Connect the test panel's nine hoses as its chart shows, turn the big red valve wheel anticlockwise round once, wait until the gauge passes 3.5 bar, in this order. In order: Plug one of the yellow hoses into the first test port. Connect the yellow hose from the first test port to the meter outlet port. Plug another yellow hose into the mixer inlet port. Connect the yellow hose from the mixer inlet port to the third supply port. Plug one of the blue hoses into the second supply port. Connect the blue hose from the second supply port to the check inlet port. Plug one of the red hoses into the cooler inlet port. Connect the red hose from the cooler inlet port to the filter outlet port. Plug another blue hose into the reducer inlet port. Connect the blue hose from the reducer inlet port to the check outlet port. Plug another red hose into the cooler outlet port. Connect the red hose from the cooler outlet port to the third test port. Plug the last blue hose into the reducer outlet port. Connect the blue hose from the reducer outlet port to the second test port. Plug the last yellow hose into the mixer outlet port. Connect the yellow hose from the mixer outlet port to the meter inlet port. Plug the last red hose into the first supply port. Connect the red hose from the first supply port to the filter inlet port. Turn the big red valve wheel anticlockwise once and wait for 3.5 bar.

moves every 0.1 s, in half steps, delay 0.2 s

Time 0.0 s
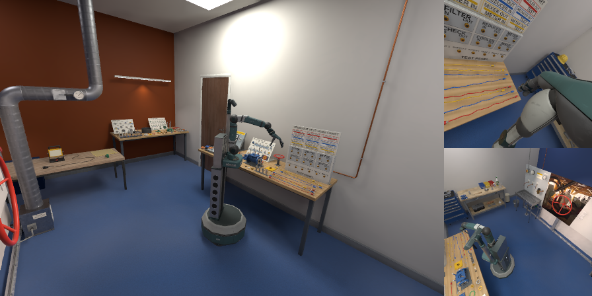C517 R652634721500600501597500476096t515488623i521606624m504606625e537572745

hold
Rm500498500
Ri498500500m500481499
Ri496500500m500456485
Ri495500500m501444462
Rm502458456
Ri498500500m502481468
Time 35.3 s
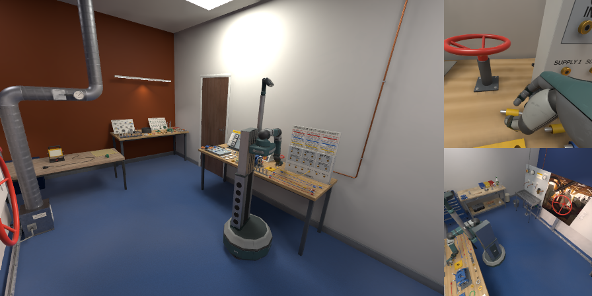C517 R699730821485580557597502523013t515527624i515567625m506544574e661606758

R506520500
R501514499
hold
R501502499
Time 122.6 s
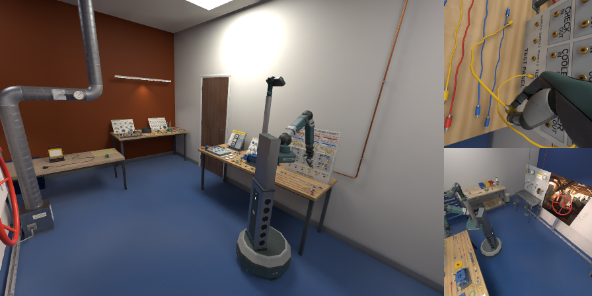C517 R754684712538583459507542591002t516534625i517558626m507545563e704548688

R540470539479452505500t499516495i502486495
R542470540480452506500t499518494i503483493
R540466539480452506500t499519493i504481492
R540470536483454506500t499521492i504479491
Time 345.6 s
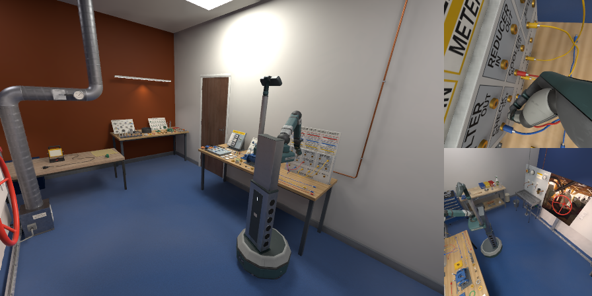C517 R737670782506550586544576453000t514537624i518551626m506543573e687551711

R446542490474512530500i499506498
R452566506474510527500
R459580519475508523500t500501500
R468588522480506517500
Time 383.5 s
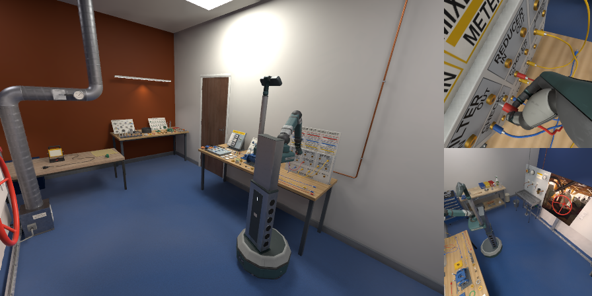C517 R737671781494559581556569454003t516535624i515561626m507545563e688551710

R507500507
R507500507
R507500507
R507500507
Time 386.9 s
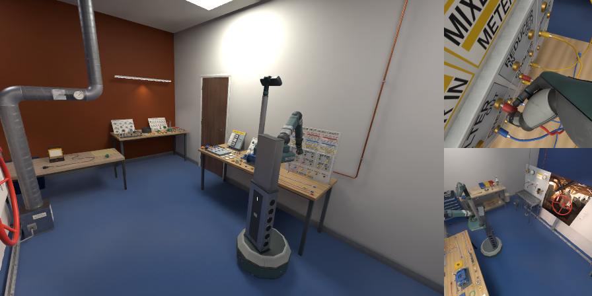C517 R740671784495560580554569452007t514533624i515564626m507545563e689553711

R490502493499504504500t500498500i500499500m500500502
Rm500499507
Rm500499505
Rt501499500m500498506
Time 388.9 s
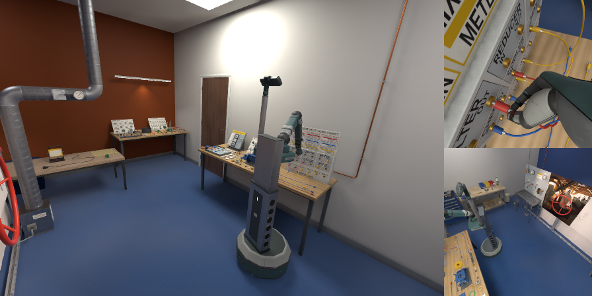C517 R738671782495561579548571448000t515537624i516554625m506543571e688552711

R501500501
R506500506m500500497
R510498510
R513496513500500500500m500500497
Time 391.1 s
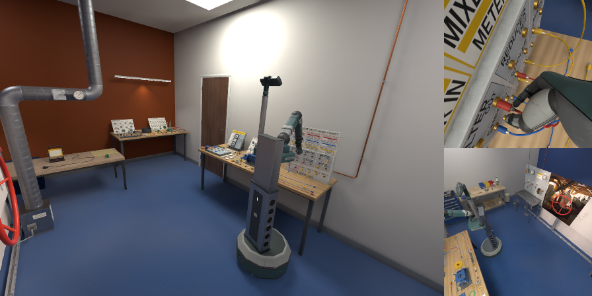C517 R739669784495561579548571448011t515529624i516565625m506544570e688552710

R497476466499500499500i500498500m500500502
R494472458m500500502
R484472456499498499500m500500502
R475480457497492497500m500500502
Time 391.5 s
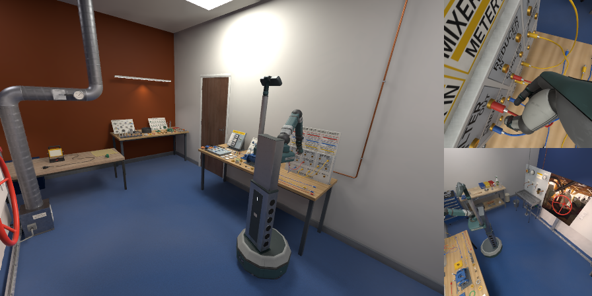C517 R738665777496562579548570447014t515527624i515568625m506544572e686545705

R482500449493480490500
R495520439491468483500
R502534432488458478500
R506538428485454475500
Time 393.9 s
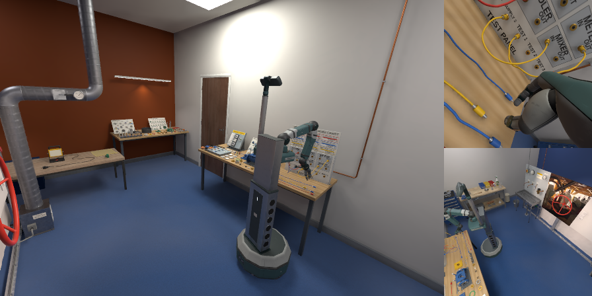C517 R739716689518596477576502565013t515527624i515567625m506543574e723580684

R553530551500492500500
R547516546500494500500
R535506533
R520504522500498500500
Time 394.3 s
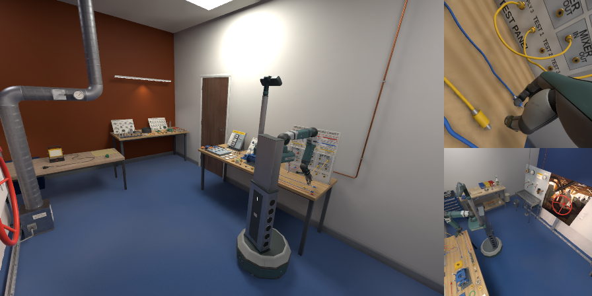C517 R748727696520595477572502570013t515527624i515567625m506543574e723587687

R510502513
hold
hold
hold
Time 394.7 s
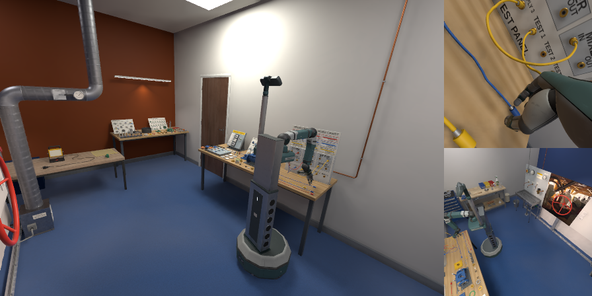C517 R753728701520595477570502571013t515527624i515567625m506543574e722588689

R508502500
R518506498500502500500
R528510497500504500500
R534512497
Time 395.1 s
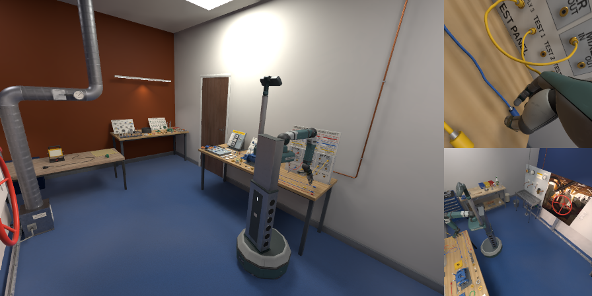C517 R754729701520595477570502571013t515527624i515567625m506543574e723589689

R535516495500504500500
R532520495
R524520498
R513522498
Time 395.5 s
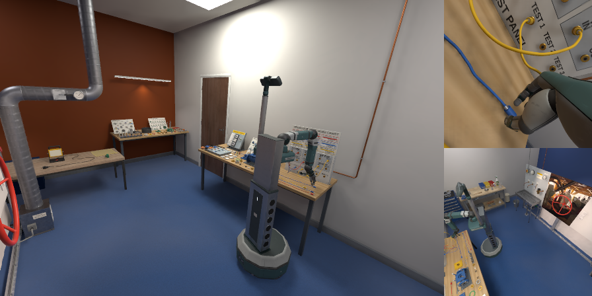C517 R762732700519595476572502569013t515527624i515567625m506543574e724592687

R504518499501500499500
R501512499
R500506500
R500502500500500500500
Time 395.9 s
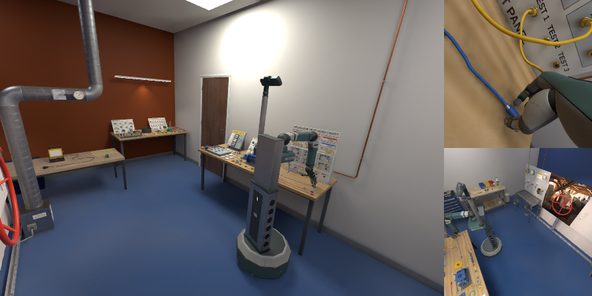C517 R764736700520595476573502569013t515527624i515567625m506543574e725597686

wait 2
Rt500504500i500496500
hold
Rt500504500i500495500
Rt500504500i501495500
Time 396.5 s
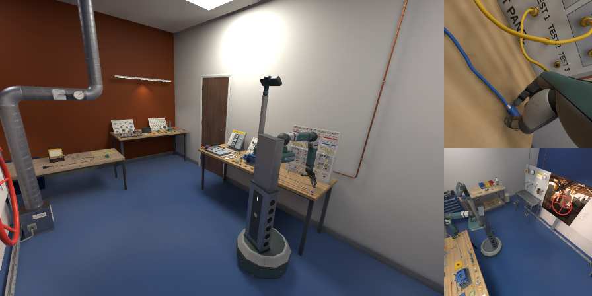C517 R764737700520595476573502569011t515529624i515566625m506543574e725597686

Ri501495500
Rt500504500i501494500
Rt500504500i501494500
Rt499500500i500497499
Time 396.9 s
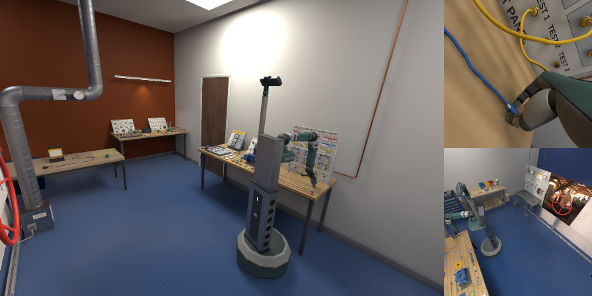C517 R764736700520595476573502569005t515533624i515562626m506543574e725597686

Rt500507498i501491497m500500499
Rt501514495i502484494m500500497
Rt502520492i503481492
Rt502519493m500500497
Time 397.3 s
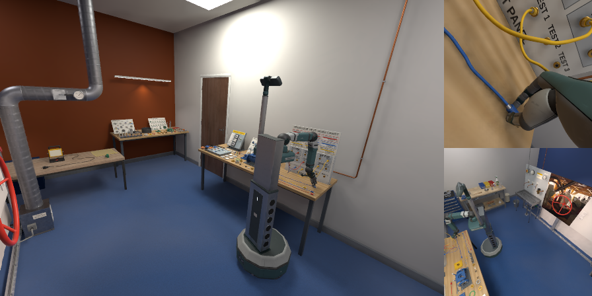C517 R764737700520595476573502569003t515534624i516560626m506544573e725597686

Rt502519493i503480492m500500497
Rm500500497
Rm500500497
hold
R500500500m500500497
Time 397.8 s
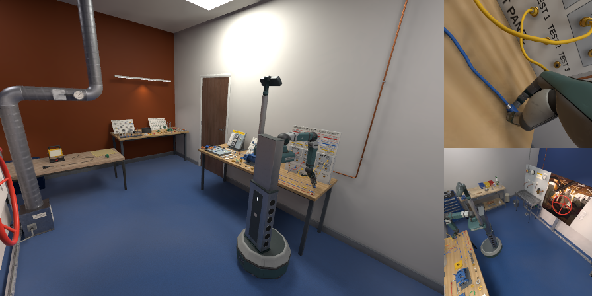C517 R764737700520595476573502569002t515534624i516559625m507544569e725597686

hold
R500498500t502516494i503484494m500500497
R500494500t502510497i502490497m500500497
R500484500t501508498i501492498
R500474500m500501498
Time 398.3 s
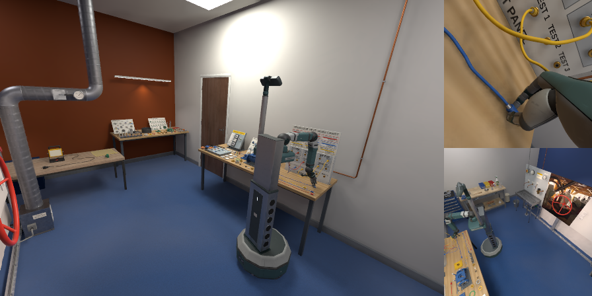C517 R764736700520595476573502569002t515534624i516559625m507544565e725597686

R500466500i501491497
R500462500
R501470499
hold
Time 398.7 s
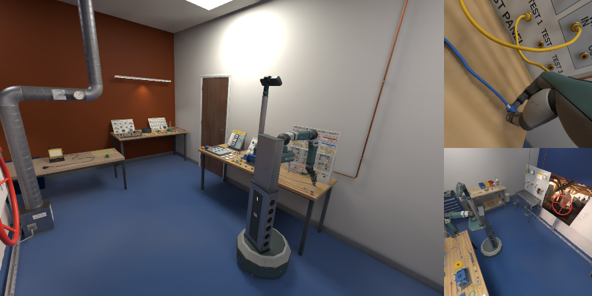C517 R764730700520595476573502569004t516534624i516559626m507545563e724592686

hold
R500500500
hold
R494498494
R486498486500502500500
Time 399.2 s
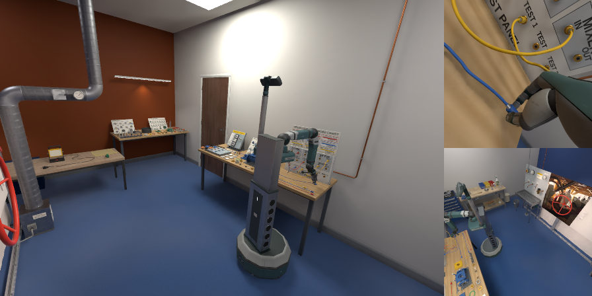C517 R764727700520595476573502569004t516533624i516559625m507545563e724588686

R471496475500504500500
R457492461500506500500
R443490447500508500500
R430488438500510500500t501510497i502490497
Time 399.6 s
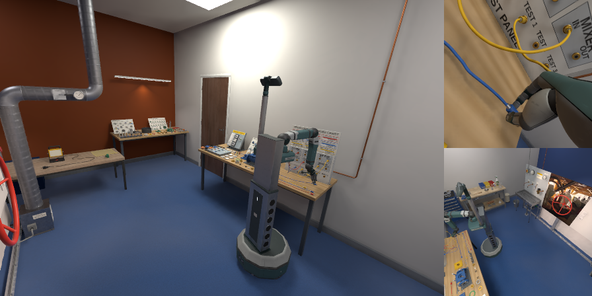C517 R761727697520595476574502567004t516533624i516559625m507545563e724587685

R416484446
R405478469499500501500t501512496i502488496
R405472506499490501500t501514495i502486495
R415468545500478500500t501516495i502484494
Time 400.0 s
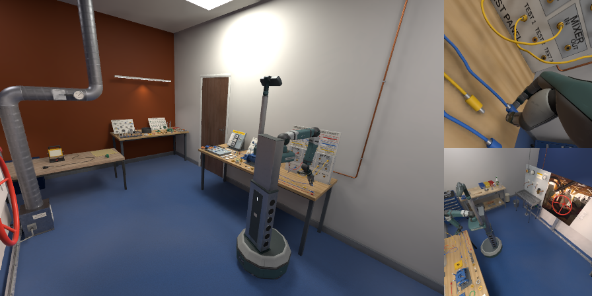C517 R745724685518595475578501563004t516533624i516559625m507545563e725585680

R429460571500472500500t501517494i503482493
R445448577500470500500t502519493i504480492
R459430574500472500500
R470416568500476500500i503481492
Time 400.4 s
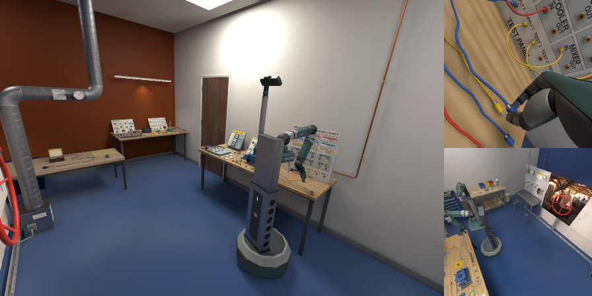C517 R727716693522595478568502573003t516534624i516559625m507545563e720580690

R477406564499478501500
R481404560496478501500
R491412561489472500500
R504426565480462500500
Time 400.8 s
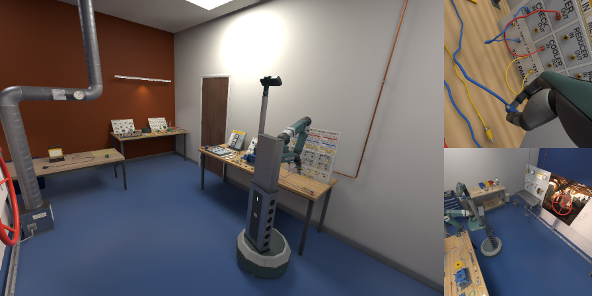C517 R720699707526595482553502585003t515534624i518558625m507545563e706560699

R511440563474458498500
R509452554473456499500
R514458552472456498500t503516495i501484494
R525458560473454499500t503514496i501486495
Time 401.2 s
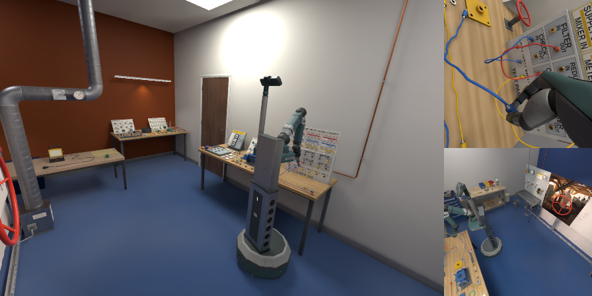C517 R720682720532592477529514595003t515534624i518558625m507545563e690541696

R534462569473454499500t503516495i501484494
R539468571473456499500t502519493i502482493
R541470573476456499500
R541472573476454499500i503481493
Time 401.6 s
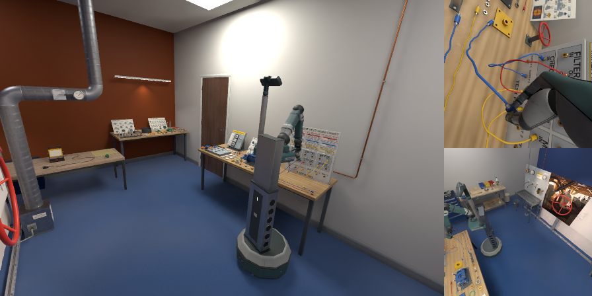C517 R726673732543585471496534594003t517534624i516558625m507545563e683536696

R539474571477452500500
R542474571477454500500
R541484567479458502500
R538504559483464503500
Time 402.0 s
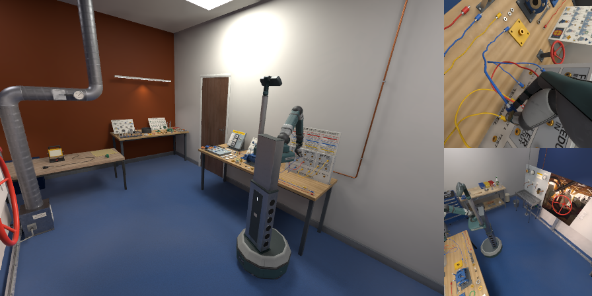C517 R735667748554580472466551579003t517534624i516559626m507545563e684540701

R538518550490476502500
R539524543
R533520532
R523514519
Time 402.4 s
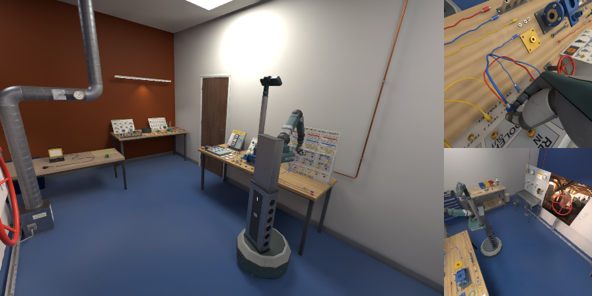C517 R744666762559577477446559560002t517534624i516559626m507545563e688550708

R514508511t500516494i503483493
Rt499510497i502489496
Rt499508498i502491497
hold
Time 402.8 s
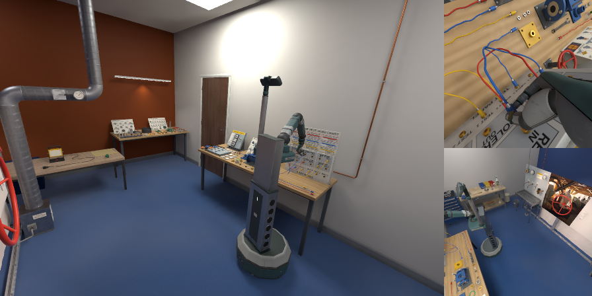C517 R750670767560577477446559560003t517534624i516559626m507545563e692557712

R500498500500500500500
Rt499509497
hold
hold
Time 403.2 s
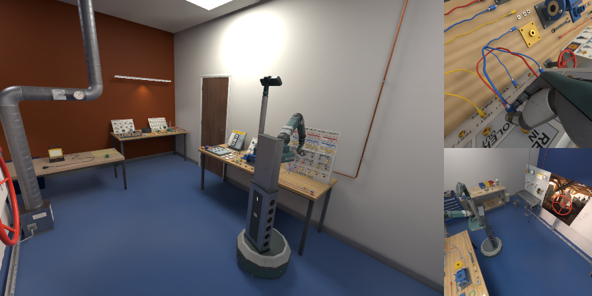C517 R750670767560577477446559560004t517533625i516559626m507545563e692557712

hold
hold
hold
hold
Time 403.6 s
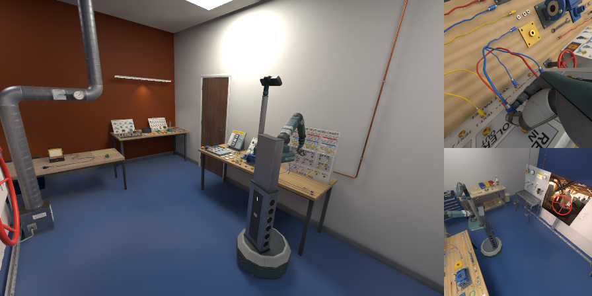C517 R750670767560577477446559560004t516533624i516559626m507545563e692557712

hold
hold
hold
hold
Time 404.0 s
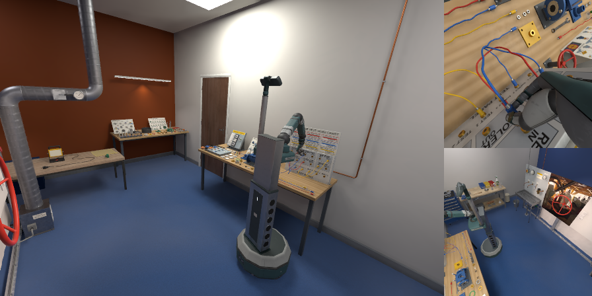C517 R750670767560577477446559560004t516533624i516559626m507545563e692557712

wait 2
R501500501499498501500
R504500504496496501500
R507500507496496501500
R509500508496496501500
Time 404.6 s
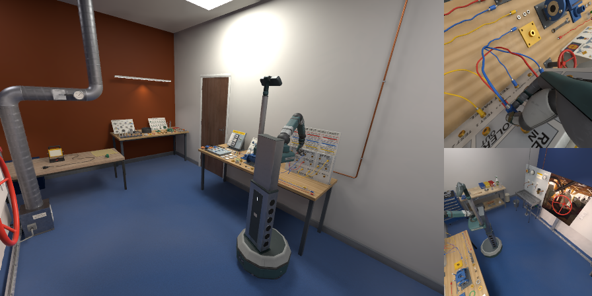C517 R750670767560577477445560559004t516533624i516559626m507545563e692557712

R509500508496496501500
R507500507
R509500506
R509500506
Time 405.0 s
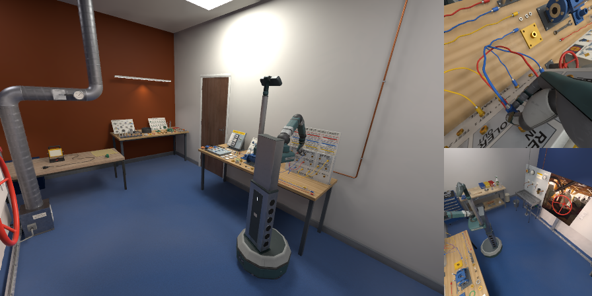C517 R752670769559577477443560556004t516533624i516559626m507545563e693560713

R509500506
R509500506
R507500504
Ri501490496
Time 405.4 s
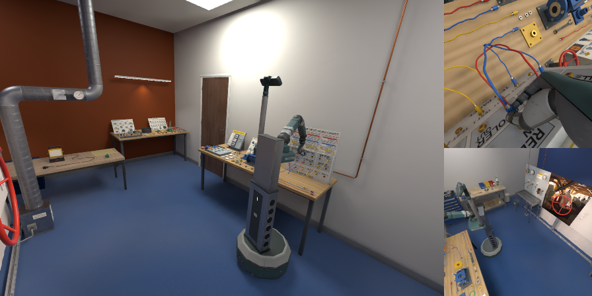C517 R753670770559577477443560555004t516533624i516559626m507545563e694562714

R503500503t500511497i501488496
Rt501513496i502486495
Rt501516495i503484494
Rt501517494i503482493
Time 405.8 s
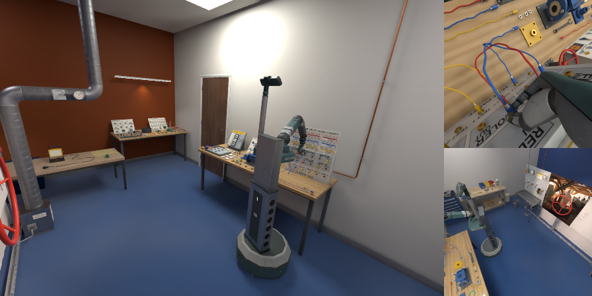C517 R754670771559577477443560555003t516533624i516559625m507545563e694563714

Rt501524491i504476489
R503500503t502529487i505471485
R504498504t502529487
R507498504t502529487i506471485
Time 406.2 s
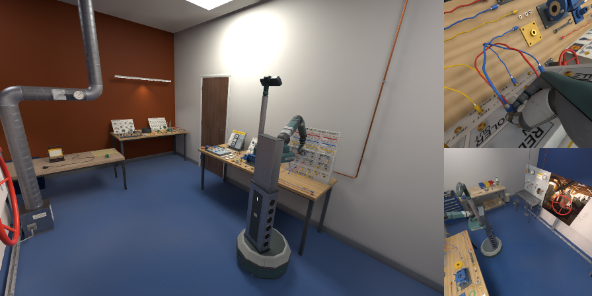C517 R754670771559577477443560555002t516534624i516558625m507545563e694563714

R509498506
R510498504i506470485
R511498505
R509498506
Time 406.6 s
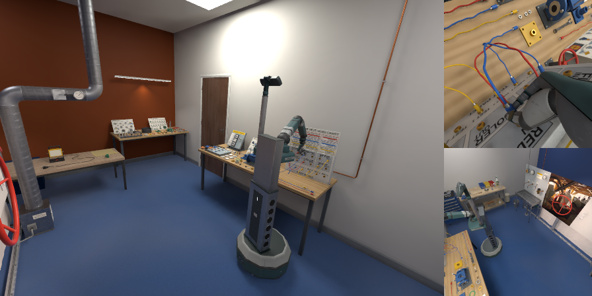C517 R755670771559577477443560555002t517535624i516558625m507545563e694563714

hold
hold
hold
R509498503
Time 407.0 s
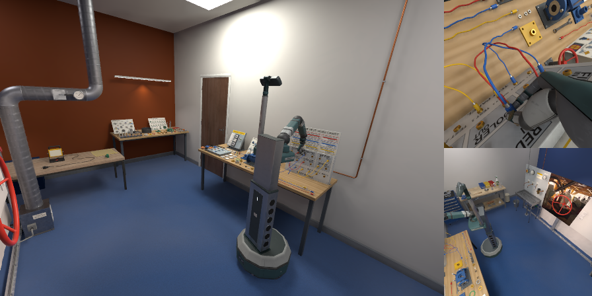C517 R755670772559577477443560555002t517535624i516558625m507545563e695564714

hold
Rt500519493i503480491
R504498501t500504499i501495499
R501500499t500498500i500501500
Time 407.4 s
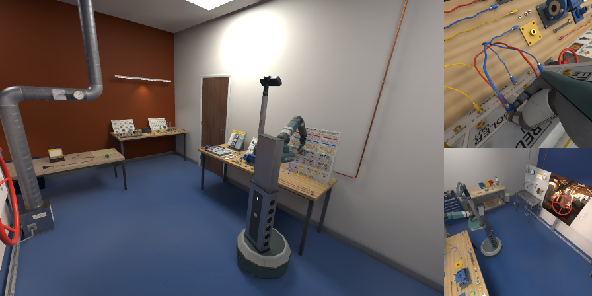C517 R755670772559577476443560555002t517535624i516558625m507545563e695564714

R499500499504498496500t500496500i500503500
R494500494506498494500t500496500i500503500
R488504489508496491500
R484506485511494488500i500501500
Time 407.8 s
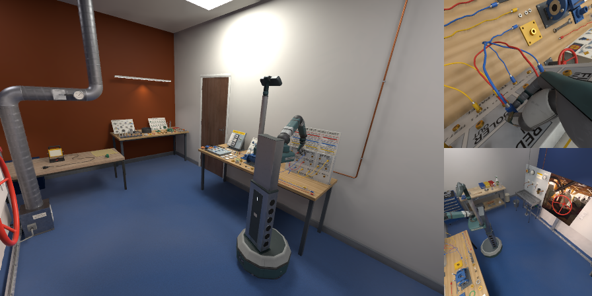C517 R755670772561577479443560556006t517532624i516562626m507545563e694562714

R481506482511494488500m500500502
R484504485510496490500t499499500m500497504
R491502492m500500505
R497500497i500501500m500498506
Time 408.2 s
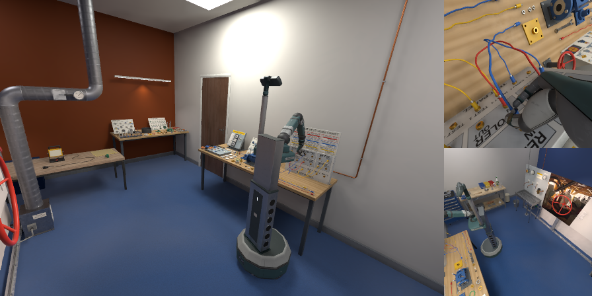C517 R752671768567573487446560558009t517530624i516563626m507545564e692556711

Rt499500500m499500507
hold
Rt499504500i500494500m500501504
Rm500501502
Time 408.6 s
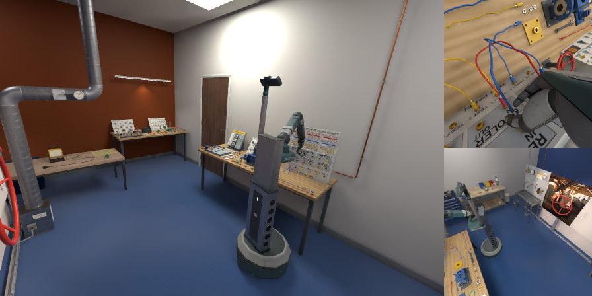C517 R751671768568572488446560559009t516530624i516564626m506543571e691554711

Rt500504500i500494499
Rt500504500i501493499
R501500499500498500500
Rt500504500i500496500
